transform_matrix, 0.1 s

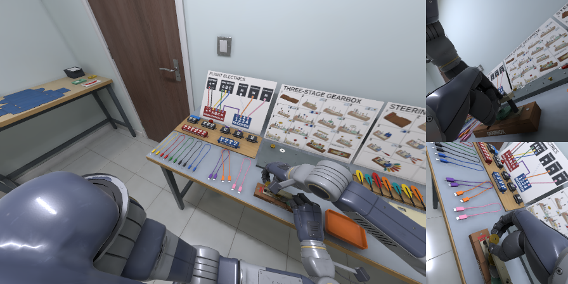R 441 -42 82, -1 0 -100, 78 63 -1, 17, tips 15 30 124, 24 62 125, 7 62 125, -11 43 56, -22 42 51. L 432 -150 71, 80 26 -54, -50 -18 -84, 0, tips 21 -44 80, 17 -47 124, 6 -43 74, -10 -40 66, -22 -38 60. Base. Camera 105 34 573, 64 31 -70, 43 -90 0
right matrix: -0.630 0.776 -0.006 0.441 0.776 0.630 -0.003 -0.042 0.002 -0.007 -1.000 0.082; gripper: 0.017; thumb: 0.015 0.030 0.124; index: 0.024 0.062 0.125; middle: 0.007 0.062 0.125; ring: -0.011 0.043 0.056; little: -0.022 0.042 0.051
left matrix: 0.319 -0.504 0.802 0.432 -0.948 -0.180 0.264 -0.150 0.011 -0.845 -0.535 0.071; gripper: 0.000; thumb: 0.021 -0.044 0.080; index: 0.017 -0.047 0.124; middle: 0.006 -0.043 0.074; ring: -0.010 -0.040 0.066; little: -0.022 -0.038 0.060
base: 0.000 0.000 0.000

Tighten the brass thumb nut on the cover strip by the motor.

right matrix: -0.272 0.962 -0.007 0.442 0.962 0.272 -0.004 -0.042 -0.002 -0.008 -1.000 0.082; gripper: 0.002; thumb: 0.016 0.039 0.121; index: 0.023 0.056 0.123; middle: 0.006 0.057 0.123; ring: -0.010 0.043 0.057; little: -0.021 0.042 0.051
left matrix: 0.323 -0.515 0.794 0.432 -0.946 -0.176 0.271 -0.147 0.000 -0.839 -0.544 0.063; thumb: 0.021 -0.044 0.081; index: 0.020 -0.035 0.119; middle: 0.006 -0.043 0.075; ring: -0.010 -0.041 0.066; little: -0.022 -0.039 0.061
